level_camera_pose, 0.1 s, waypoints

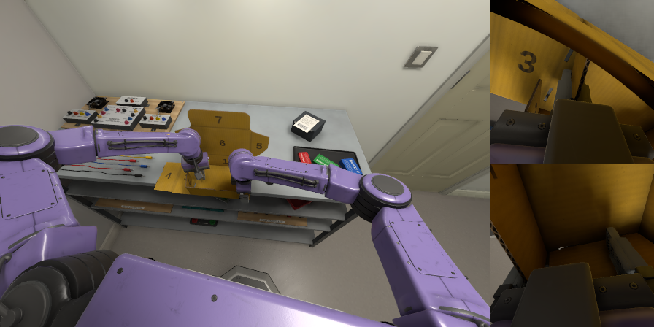R 1 606 337, 5 98 18, 4 -18 98, 94. L -185 611 398, 1 100 2, 98 -1 20, 6. Base. Head 13 53. Camera 1476, 0 80 60, 100 0 0
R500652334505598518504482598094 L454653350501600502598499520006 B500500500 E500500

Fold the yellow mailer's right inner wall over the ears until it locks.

R503656335507598517507483598094 L452656350501600502598499519000 E500499
